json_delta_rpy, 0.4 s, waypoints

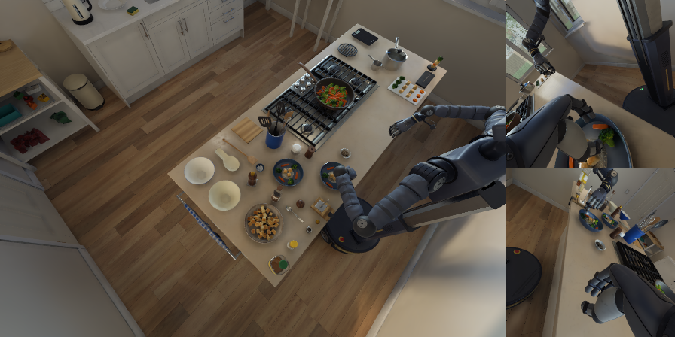R 399 -196 1028, 0 0 -100, 9 100 0, 16, tips 15 32 124, 21 63 126, 4 63 126, -13 63 121, -28 65 109. L 266 290 994, 0 -9 -100, 3 100 -9, 40, tips 15 -19 124, 24 -74 125, 6 -74 125, -10 -40 66, -21 -39 60. Base. Camera 70 1067 2210, 37 -20 -91, -41 -91 3

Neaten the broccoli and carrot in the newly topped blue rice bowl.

{"right": {"position": {"x": -0.1, "y": -0.1, "z": 0.0}, "thumb": {"thumb_x": 0.2, "thumb_y": 0.1, "thumb_z": 0.0}, "index": {"index_x": -0.8, "index_y": 0.2, "index_z": 0.0}, "middle": {"middle_x": 0.0, "middle_y": -0.2, "middle_z": -0.1}, "little": {"little_x": -0.3, "little_y": -0.1, "little_z": 0.0}}, "left": {"position": {"x": -1.8, "y": -0.5, "z": -45.7}, "rotation": {"roll": 0.3, "pitch": 0.6, "yaw": -1.7}, "grip": 0.41, "thumb": {"thumb_x": 0.1, "thumb_y": 0.3, "thumb_z": -0.1}, "index": {"index_x": 0.0, "index_y": 0.5, "index_z": 0.0}, "middle": {"middle_x": 0.0, "middle_y": -0.1, "middle_z": 0.0}, "ring": {"ring_x": 0.0, "ring_y": 0.0, "ring_z": 0.2}, "little": {"little_x": 0.3, "little_y": 0.0, "little_z": 0.0}}}
